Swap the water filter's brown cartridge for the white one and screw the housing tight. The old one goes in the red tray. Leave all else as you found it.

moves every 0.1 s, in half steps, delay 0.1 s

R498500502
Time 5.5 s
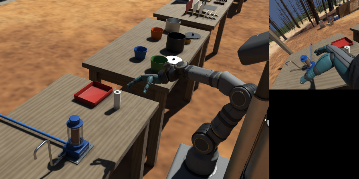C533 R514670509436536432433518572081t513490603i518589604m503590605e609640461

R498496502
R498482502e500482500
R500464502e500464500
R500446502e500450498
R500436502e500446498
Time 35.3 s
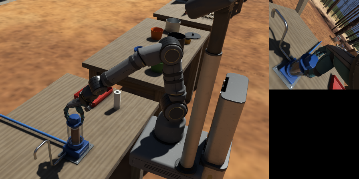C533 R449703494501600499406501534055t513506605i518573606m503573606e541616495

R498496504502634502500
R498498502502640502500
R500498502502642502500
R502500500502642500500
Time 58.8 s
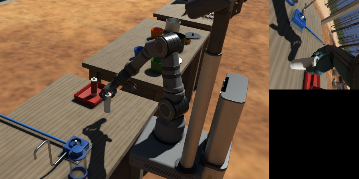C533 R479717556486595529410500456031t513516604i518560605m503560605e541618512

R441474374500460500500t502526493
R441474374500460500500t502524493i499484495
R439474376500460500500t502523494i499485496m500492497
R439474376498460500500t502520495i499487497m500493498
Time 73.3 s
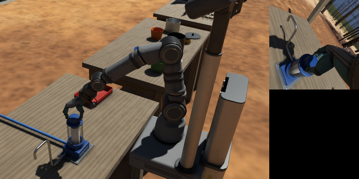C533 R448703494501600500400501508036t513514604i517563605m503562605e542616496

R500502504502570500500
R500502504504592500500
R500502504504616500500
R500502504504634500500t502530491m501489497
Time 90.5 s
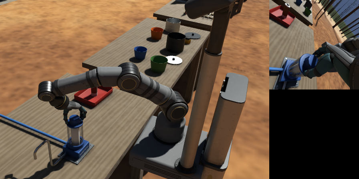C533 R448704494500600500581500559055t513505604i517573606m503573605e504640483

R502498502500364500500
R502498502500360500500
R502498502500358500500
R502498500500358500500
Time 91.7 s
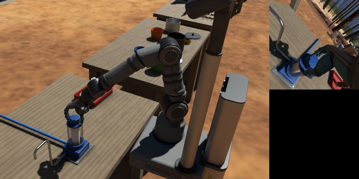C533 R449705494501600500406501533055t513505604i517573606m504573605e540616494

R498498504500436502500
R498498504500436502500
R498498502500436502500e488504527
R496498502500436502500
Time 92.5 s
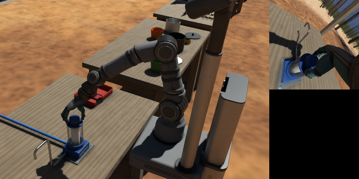C533 R449705494501600501410501456055t513505604i517573606m504573605e537617502

R498498504498358502500
R500500504498358502500
R502500504498358500500
R502500504498358500500
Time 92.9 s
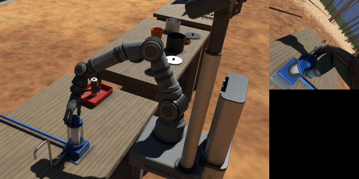C533 R448704494500600501467500406055t513505604i517573606m504573605e524624513

R502500504500358498500
R500500504500360498500
R500500502500372498500t500506500i500495500m500494500
R500500502500394498500t500512500i500490500m500489500
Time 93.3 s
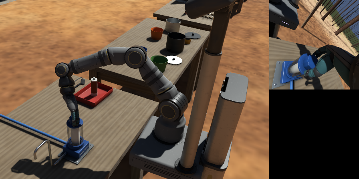C533 R448704494500600500545500411055t513505604i517573606m504573605e509637517

Rt500512500i500489500m500488500
R502498502500488500500t500501500i500499500m500499500
R502498502500542500500t501509499i500494499m500499499
R502498502500584500500t502524494i500484497m500494498
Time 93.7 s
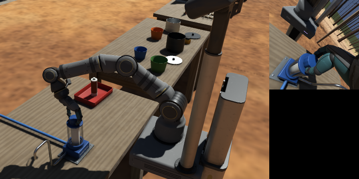C533 R448704494500600500579500439040t513513605i517566606m503565606e502644513

R502500502500612500500t504538486i500475493m500488496
R502498500500626500500t504533488i499478494
R502498500500632500500t504533488i499476493m500487496
R502498500500634500500t504533488
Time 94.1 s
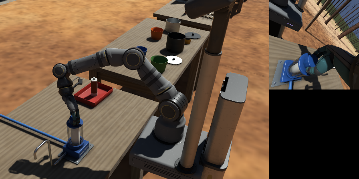C533 R448705494500600500537500407036t512516604i519565605m503564605e511636517

R500498500500634500500t505536487i499476493
R500498500500634500500t505538485i498475493m501487497
R500498500500632500500t505536487i498477494m501489497
R500498500500632500500t505533488i498480494m501490497
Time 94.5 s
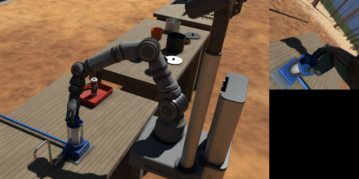C533 R448705494500600500463501407036t512515604i519563605m503562605e525624514

R500500500500624502500t505531490i498481495m500491497
R500500502500610502500t505528492i498483496m500492498
R502500502500598500500t505526493i498484496
R500500502500586500500t505525493i499485496m501493498
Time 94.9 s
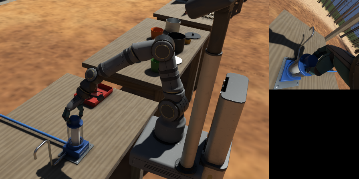C533 R448705494500600500411501454036t512515604i518564605m503563605e537617503

R500500500500576500500
R500500498500568502500t503528492i499481496m501491498
R498498498500564502500t503533489i499477494m501489497e506498472
R498498498502566500500t504536486i499475493m501487496
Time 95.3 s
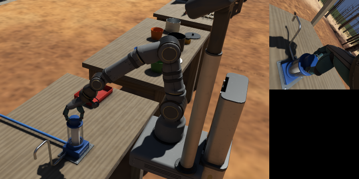C533 R449705494501600500400501498036t514515604i518565605m503563605e541616498

R498498500502576500500
R498498502504588500500t505535487
R496498502504600502500t506534487
R496498502504614500500t505533488i498477494m500488497
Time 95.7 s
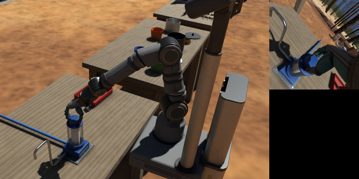C533 R449705494501600498408502538036t512516604i518565605m504564605e540616494

R496498502504624500500t505532489i498478494
R496498502504630500500t505531489i498479494m500489497
R498498502504632500500t505530490i499480495m501490497
R498498502504634498500t504529491i500481496m501491498e411554451
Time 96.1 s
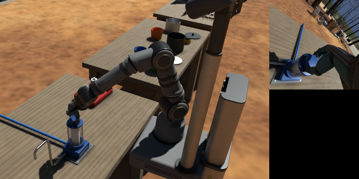C533 R448705494500600498451501587036t513515604i517564605m503563605e531619489

R498498502502634498500t505528492i500482496
R500498502502634498500t507528492i499483496
R500498500502622498500t511527492i498484496
R500498500502602498500t514526494i498486497m500491498
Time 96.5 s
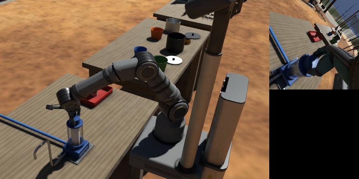C533 R448705494499600499523501597036t506515604i519563605m504564605e517628482

R500496500500572498500t518524495
R500496500500542500500t522522495i497487497m499492498
Rt521518496i497488497m499493498
Rt520513498i496490498m499495498
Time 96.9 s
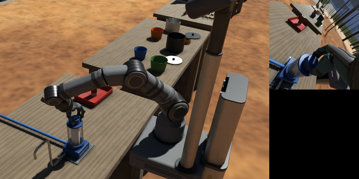C533 R449705494500600500564500576032t500518603i520563605m504563605e508636481

Rt518510499i497491498m500497499
Rt518512499i498489498
Rt512510499i499491498
Rt505503500i500497500m500499500
Rt500499500i500501500m500501500
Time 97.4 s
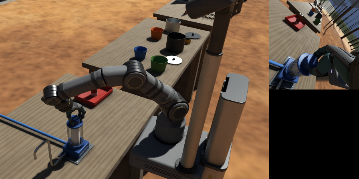C533 R449705494500600500566500575032t502518603i517564605m503562605e508636481

R494496506i500501500m500501500
Rt502498500i500502500m500502500
Rt502498500i500502500m500502500
Rt504493500i500505500m500505500
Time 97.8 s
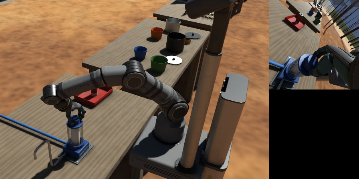C533 R449705494500600500567500574036t500516603i518567605m503564605e508636481

Rt508486501i500510500m501511500
Rt510484501i500513500m501516499
Rt508489501i500508500m501510500
Rt505496501i500502500m500504500
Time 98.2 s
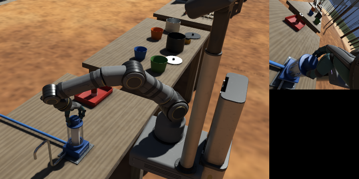C533 R448705494500600500567500575062t509502604i518578606m504577605e508636481

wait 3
R500498502
hold
R500492502498498500500
R502472502500484500500
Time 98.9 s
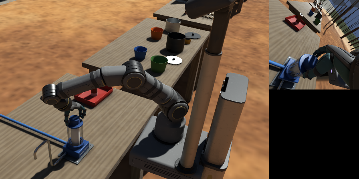C533 R448704494500600500566500575065t512501605i518578606m503578605e508636481

R502446502500466500500
R510424503502444506500
R520412503503430514500t500497500i500503500m500503500
R532410502503422522500
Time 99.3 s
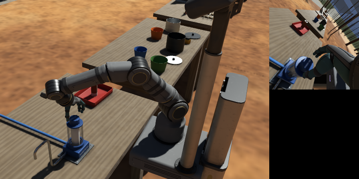C533 R449696494498600500550501587065t512501605i518578606m503578605e512632481

R540414502504418528500m500502500
R546420503504418530500
R546426505504420532500
R542434504502428530500
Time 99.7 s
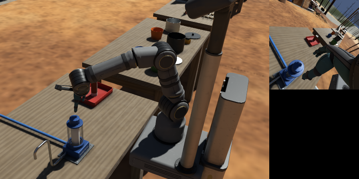C533 R454682494483598498506503600071t512498605i518581606m503581605e534618488

R536444504503440526500
R524464501501460516500
hold
hold
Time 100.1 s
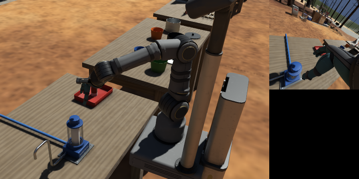C533 R460673494471595492474500597071t512498605i518581606m503581605e554615498

hold
R500500504500500500500
hold
hold
hold
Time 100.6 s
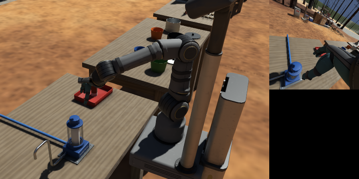C533 R460673494470595491472500596071t512498605i518581606m503581605e556615499

hold
hold
hold
hold
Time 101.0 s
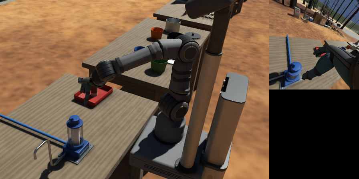C533 R460673494470595492472500596071t512498605i518581606m503581605e556615499

hold
hold
hold
hold
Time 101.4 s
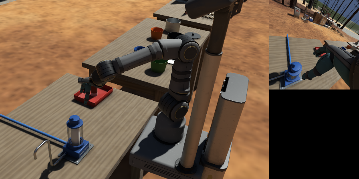C533 R460673494470595492472500596071t512498605i518581606m503581605e556615499

done
